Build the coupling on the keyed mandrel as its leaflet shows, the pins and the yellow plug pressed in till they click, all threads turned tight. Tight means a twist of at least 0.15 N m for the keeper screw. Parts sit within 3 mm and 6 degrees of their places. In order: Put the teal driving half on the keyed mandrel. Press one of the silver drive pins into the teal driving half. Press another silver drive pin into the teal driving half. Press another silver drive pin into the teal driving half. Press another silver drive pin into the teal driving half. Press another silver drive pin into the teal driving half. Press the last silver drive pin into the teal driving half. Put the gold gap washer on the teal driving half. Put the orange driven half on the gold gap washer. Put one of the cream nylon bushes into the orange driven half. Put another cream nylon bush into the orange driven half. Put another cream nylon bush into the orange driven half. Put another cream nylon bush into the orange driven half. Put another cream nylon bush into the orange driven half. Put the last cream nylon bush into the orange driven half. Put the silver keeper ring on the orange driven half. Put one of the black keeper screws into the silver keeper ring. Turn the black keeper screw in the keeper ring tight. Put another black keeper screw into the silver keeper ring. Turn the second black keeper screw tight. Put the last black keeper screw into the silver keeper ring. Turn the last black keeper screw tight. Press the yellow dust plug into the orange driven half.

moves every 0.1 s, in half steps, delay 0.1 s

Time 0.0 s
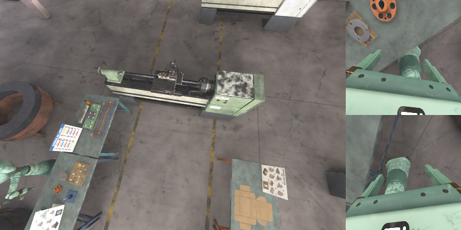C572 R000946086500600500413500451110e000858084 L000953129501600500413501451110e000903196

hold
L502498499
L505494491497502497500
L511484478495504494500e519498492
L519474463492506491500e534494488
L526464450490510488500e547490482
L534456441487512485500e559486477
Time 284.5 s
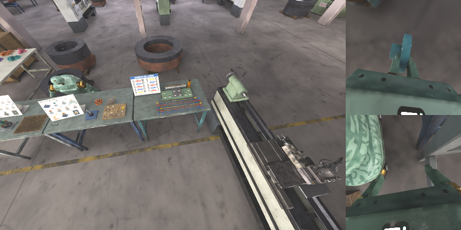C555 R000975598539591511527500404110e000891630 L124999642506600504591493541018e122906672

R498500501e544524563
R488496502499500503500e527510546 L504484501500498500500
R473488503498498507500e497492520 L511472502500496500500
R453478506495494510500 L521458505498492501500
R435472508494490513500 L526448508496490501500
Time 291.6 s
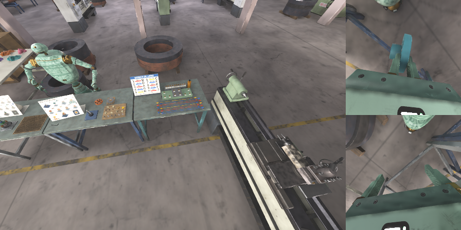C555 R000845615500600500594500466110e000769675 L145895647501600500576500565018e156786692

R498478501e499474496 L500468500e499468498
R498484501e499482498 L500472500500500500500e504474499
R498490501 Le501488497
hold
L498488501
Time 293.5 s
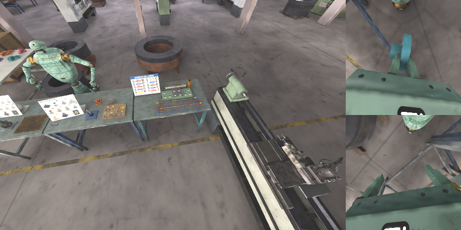C555 R000840615500600500594500466110e000763674 L147882647500600500548499588018e161770688

L517424494498410501500e522446509
L518424496500410500500e521444505
L518424496500410500500e518442504
L518424496497410499500e516440503
L518424496497412499500e513440502
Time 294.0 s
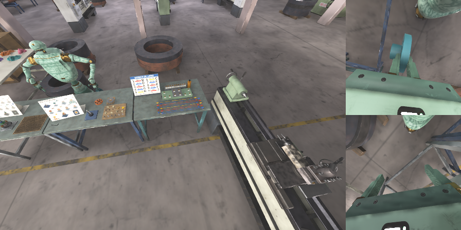C555 R000840615500600500594500466110e000763674 L152865646500600501465499594017e167756691

L518426496500412500500e512436498
L518426496500410500500e513434495
Re500500500 L518424496497410499500e508434497
L516424498498410501500e503432497
L521416494498400501500e501418502
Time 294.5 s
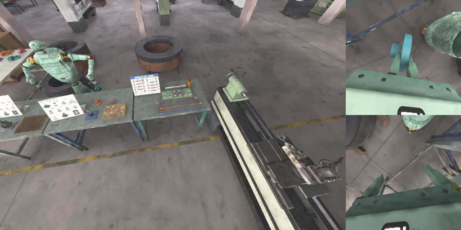C555 R000840615500600500594500466110e000763674 L156848645500600501409500541018e170740692

L521418499499404498500e497420503
L516426497499410498500
L519424493499410498500
L518424496500412500500
L520424495500412500500
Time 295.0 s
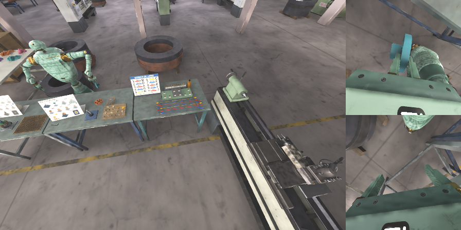C555 R000840615500600500594500466110e000762674 L161829644500600500411500454018e169721693

L518424496499410498500
L515434488497420499500
L511446477497434497500e489476504
L504464463495450498500e497502499
R500500500 L497480450492466496500e505520485
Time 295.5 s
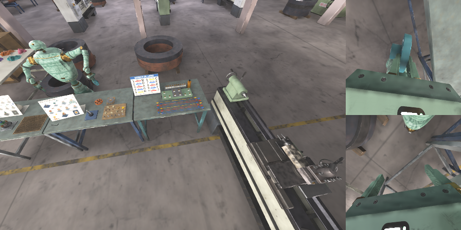C555 R000840615500600499594500466110e000763674 L166813641500600499468500405017e165708694

L493490443490478497500e510530481
L492492441490482495500e512540485
L489492440489482498500e512550485
L489492440489484498500e511548488
L489492438489484498500
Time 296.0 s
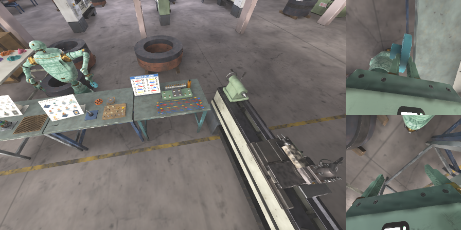C555 R000840615500600500594500466110e000763674 L164813625505599491493492401018e169721690

L489492440490484497500
L489492440489482498500
L489494440487482498500
L490492436487484498500
L487492434487484498500
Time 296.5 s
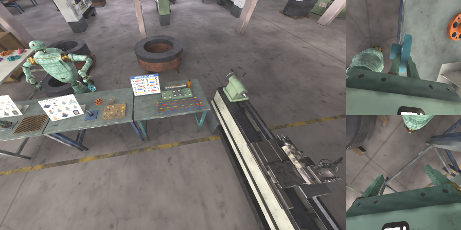C555 R000840615500600500594500466110e000763674 L163814610510598485508484402018e169746689

L485492435487484500500
L487492439487484500500
L489490440487484498500
L489490440487484498500
L487490441487484500500
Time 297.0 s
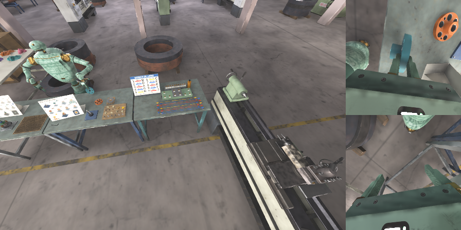C555 R000840615500600500594500466110e000763674 L161815592515596476524473407018e162767675

L487490441487484500500
L487490441487484498500
L489488440485484499500
L489488440485486499500
L489488445485486501500
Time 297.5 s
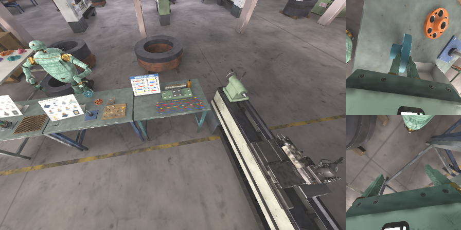C555 R000840615500600500594500466110e000763674 L159816575519593469539464415018e156775662

L490488453487488500500
L492486465491492499500
L493484481494496500500
hold
L496486501
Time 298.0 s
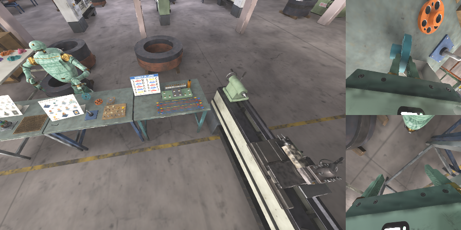C555 R000840615500600500594500466110e000763674 L157817565521591465546459421018e152777656

L498486501495500498500
hold
hold
hold
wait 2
L497484503
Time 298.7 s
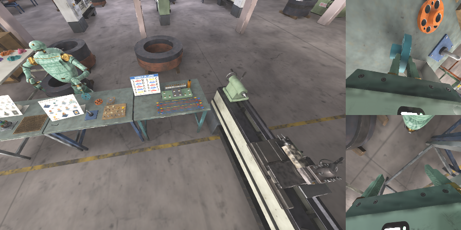C555 R000840615500600500594500466110e000763674 L157816565521591464546458422018e152777656

hold
hold
hold
L504492492494500496500
L510496480490500495500
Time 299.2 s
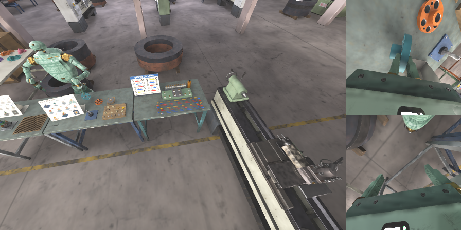C555 R000840615500600500594500466110e000763674 L157816565521591464546458422017e152777656

L515496469487500494500
L518496466487500494500
L517498464487500492500
L517498464488500491500
L517498464487500494500
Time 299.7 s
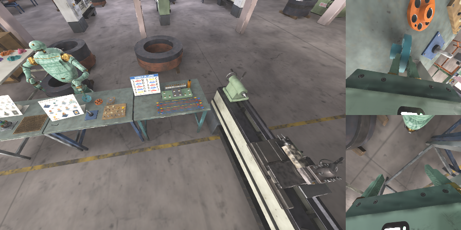C555 R000840615500600500594500466110e000763674 L162819556526585455543448426018e149779653

L519496464487500494500
L518498466487500492500
L517496464487500492500
L517496464487500492500
L517496464487500492500
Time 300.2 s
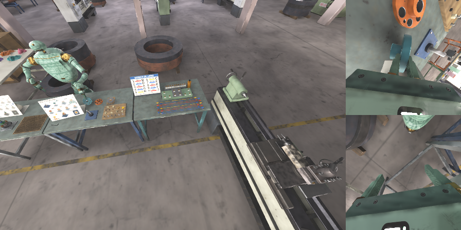C555 R000840615500600500594500466110e000763674 L168822545531579448540439431018e145779647

L515496465485500493500
L513496470487500492500
L508494480487500494500
L503502490490500495500
L497494499490500495500
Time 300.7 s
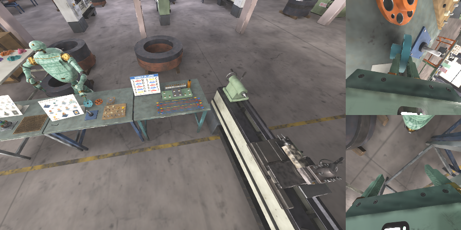C555 R000840615500600500594500466110e000763674 L173825537535572441537431438018e141778641

L496492501490500495500
L498492501489502493500
L497500503489500493500
L496500501490500495500
L496496501490500495500
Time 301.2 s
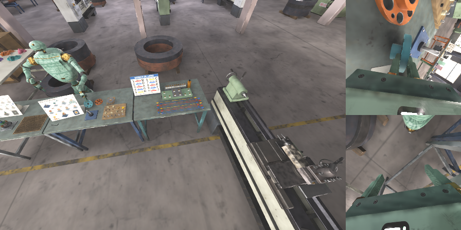C555 R000840615500600500594500466110e000763674 L173827536538567436534426442018e140781642

L499496503490500495500
L499496504490500495500
L498494505489500493500
L496494508489500493500
L494492508487500494500
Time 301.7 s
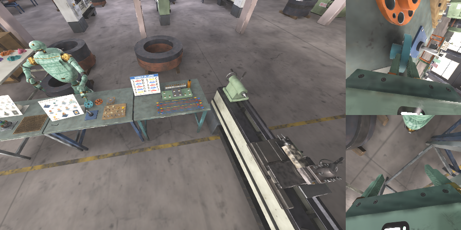C555 R000840615500600500594500466110e000763674 L173829536540562432531422446018e140783644

L495492510486500490500
L493494509481500490500
L493494509480500490500
L493494511480500490500
L494494513481500488500e474532522
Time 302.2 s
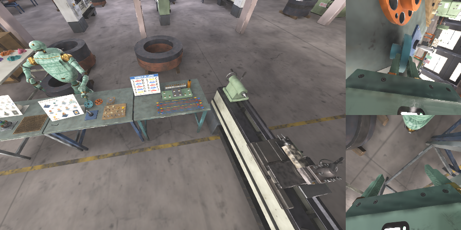C555 R000840615500600500594500466110e000763674 L172830538544549425525413458018e138789650

L491496512481500488500e464536519
L494496513481500488500e464534517
L493496511481500490500e465532515
L493496511485500493500e465528510
L494496508489500493500e470522504
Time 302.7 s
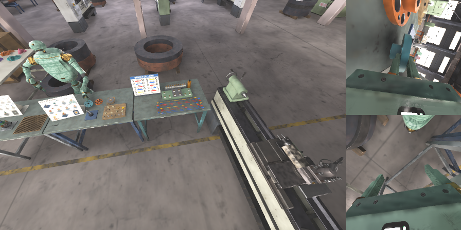C555 R000840615500600500594500466110e000763674 L171831540547535419518406470018e130795654

L496496506492500494500e475516502
hold
hold
hold
L497492503497500497507
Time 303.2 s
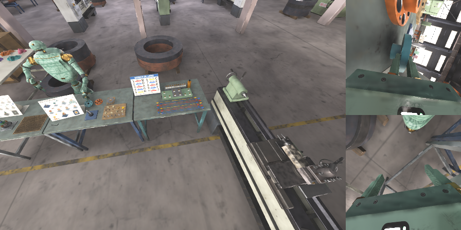C555 R000840615500600500594500466110e000763674 L170831541548531418516405473018e126798654

L499496503497500497510
L499496503497500499503e487506500
hold
hold
L499500503500500500506
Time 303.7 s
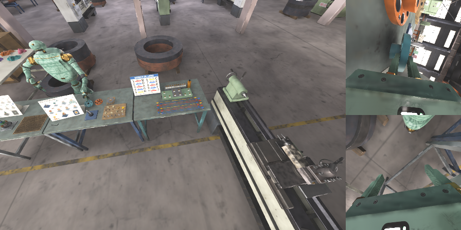C555 R000840615500600500594500466110e000763674 L170831541548530418515405474022e124799654

L500498500
L500498500500500500507
hold
L500498500500500500508
hold
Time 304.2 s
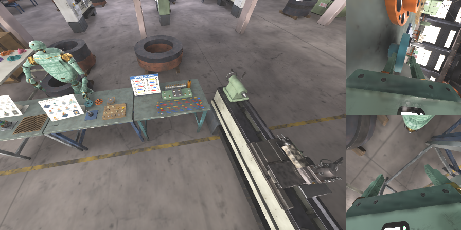C555 R000840615500600500594500466110e000763674 L170831541548530418515405474045e124799654

L502498499497500499507
L500498500
L500498500500500500507
hold
L500496500500500500505
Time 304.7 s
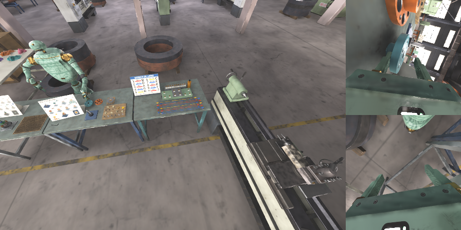C555 R000840615500600500594500466110e000763674 L170831541548530418515405474060e124799654

hold
L500496500500500500504
hold
L500496500500500500505
hold
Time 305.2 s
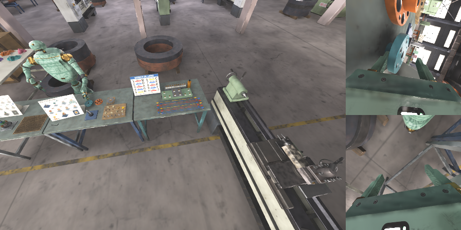C555 R000840615500600500594500466110e000763674 L170831541548530418515405474075e124799654

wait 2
L499500503
L495498510
L490494519
L486490526e490516531
L483490529e482520534
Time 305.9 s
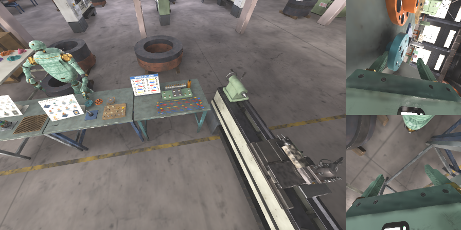C555 R000840615500600500594500466110e000763674 L168830543548530418515405474075e124800657

L482488532e483520536
L482482534e488516538
L481468541e498512547
L476452547e504510554
L476450545e507506549
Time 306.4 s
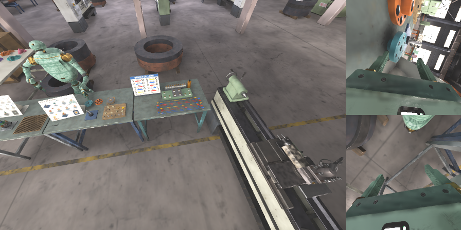C555 R000840615500600500594500466110e000763674 L163824553548530418515405474075e121805668

L479454537e505504538
L488472521e503502520
Le500500506
hold
hold
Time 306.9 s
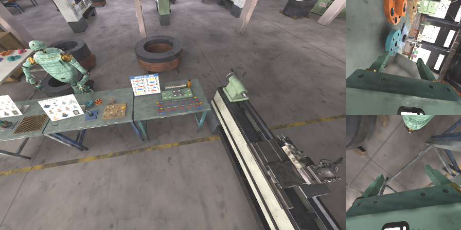C555 R000840615500600500594500466110e000763674 L159817560548530418515405474075e123806676

hold
hold
L500500500
L499502498
hold
L500500500
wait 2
R500496500 L500496500
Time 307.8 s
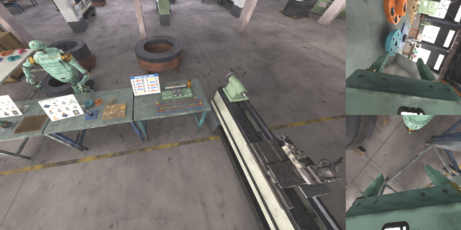C555 R000840615500600500594500466110e000763674 L159817559548530418515405474075e122806676

R500490500e499490498 L500490500e479500495
R500482500e497480497 L500480500e461494493
R500472500e497470497 L501470502e459484491
R498462501e497464499 L501462502e461474491
R500454500e497458499 L501456502e464468489
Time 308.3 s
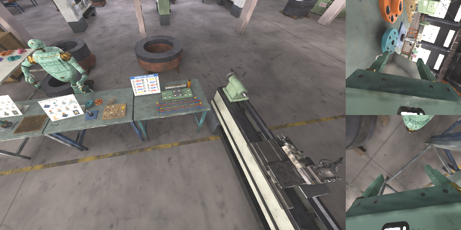C555 R000835615500600500594500466110e000759674 L159812559548530418515405474075e116804674

R501448502e496452499 L500448500e469464490
R501450502e496454499 L500450500e473462490
R501456502e497458499 L500456500e476460492
R500460500e499458496 L500460500e479460495
R500460500e499458496 L500458500e483460493
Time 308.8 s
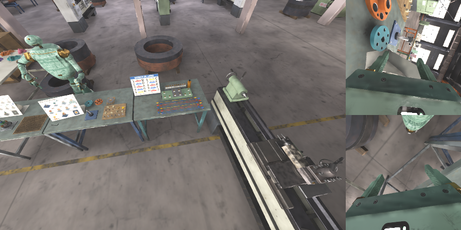C555 R000823615500600500594500466110e000747673 L159799559548530418515405474075e109794672

R500458500e497458499 L500456500e483460493
R500458500e499458498 L500458500e483460495
R500458500e499458498 L500458500e485458495
R500460500e499458498 L498460501e486458496
R500458500e499456498 L499460503e485458495
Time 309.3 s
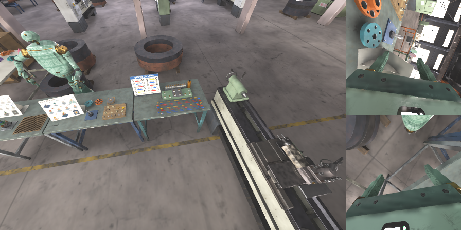C555 R000811615500600500594500466110e000735673 L159787559548530418515405474075e104783670

R500458500e499458498 L501460502e485458495
R500456500e499458498 L500458500e487458494
R501460502e499458498 L500460500e487458494
R501460502e499456498 L500458500e487458494
R500458500e499456498 L500458500e487458494
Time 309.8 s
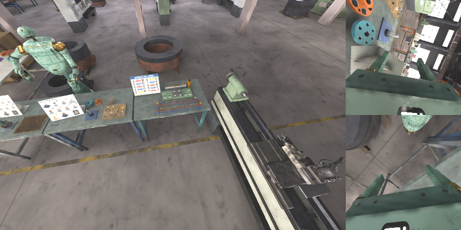C555 R000800615500600500594500466110e000724673 L159777559548530418515405474075e101772669

R500458500e499458498 L500458500e487458494
R500460500e499458498 L500460500e487458494
R501458502e499458498 L500460500e487458494
R501458502e499456498 L500458500e487458494
R500458500e499456496 L501458502e487458492
